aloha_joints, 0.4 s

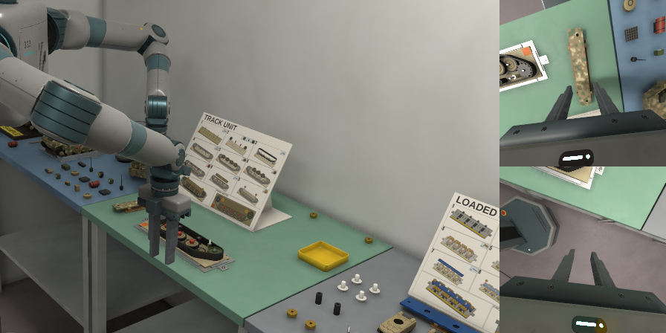R joints 90 47 -119 113 -102 63 12, 523 -267 927, -1 0 -100, 83 -56 -1, 40. L joints 79 58 -120 128 -122 65 -61, 400 299 876, 0 0 -100, -63 78 0, 52. Torso joints 845. Base. Camera 732 -1581 1658, -1 94 -35, 100 4 8
[1.376, 1.007, -2.089, 2.241, -2.122, 1.127, -1.071, 0.41, 1.569, 0.826, -2.076, 1.973, -1.782, 1.105, 0.216, 0.31, 0.845, 0.000, 0.000, 0.000]

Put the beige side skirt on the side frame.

[1.361, 1.002, -2.090, 2.229, -2.137, 1.119, -1.067, 0.41, 1.569, 0.826, -2.076, 1.974, -1.783, 1.105, 0.217, 0.31, 0.845, 0.000, 0.000, 0.000]
